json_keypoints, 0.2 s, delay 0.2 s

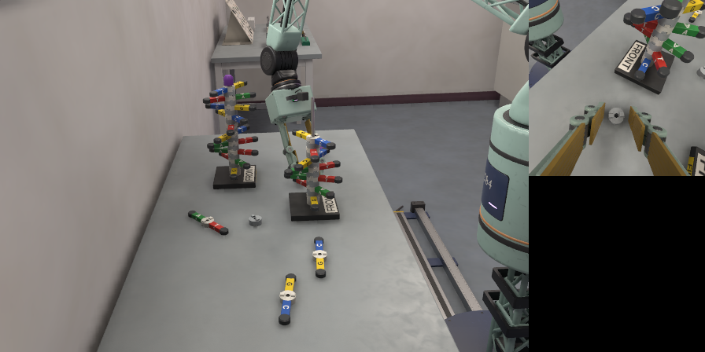R 562 -225 32, -20 51 -84, 93 37 0, 50. Camera 679 1141 645, 1 -91 -41, -100 1 -4
{"arm": {"points": [586.4, -286.3, 132.6, 529.9, -238.1, 32.1, 594.9, -212.4, 32.2]}}

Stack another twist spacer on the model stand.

{"arm": {"points": [586.3, -286.2, 132.9, 543.9, -232.7, 32.3, 580.9, -218.0, 32.3]}}
